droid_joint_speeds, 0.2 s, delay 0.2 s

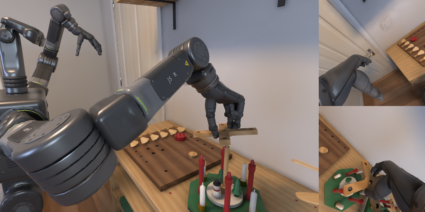R joints 134 73 -107 94 81 -79 15, 496 -471 231, 0 -20 -98, 100 1 0, 46, tips 15 15 124, 23 78 125, 6 75 125, -10 42 56, -22 42 51. L joints 152 57 -81 95 105 -115 42, 329 303 452, 0 0 -100, -100 0 0, 96, tips 15 12 123, 21 -106 124, 4 -106 125, -13 -107 122, -28 -104 102. Torso joints 250. Base. Camera 113 -785 437, 49 83 -27, 86 -52 -4

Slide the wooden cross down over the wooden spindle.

[0.00, 0.00, 0.00, -0.01, 0.00, 0.00, -0.01, 0.67, 0.000, 0.000, 0.000, 0.000, 0.000, 0.000, 0.000, 0.000, 0.000, 0.000, 0.000, 0.000, 0.000, 0.000, 0.000, 0.00, 0.00, 0.00, 0.00, 0.00, 0.00, 0.00, 0.00, 0.000, 0.000, 0.000, 0.000, 0.000, 0.000, 0.000, 0.000, 0.000, 0.000, 0.000, 0.000, 0.000, 0.000, 0.000, 0.000, 0.000, 0.000, 0.00]
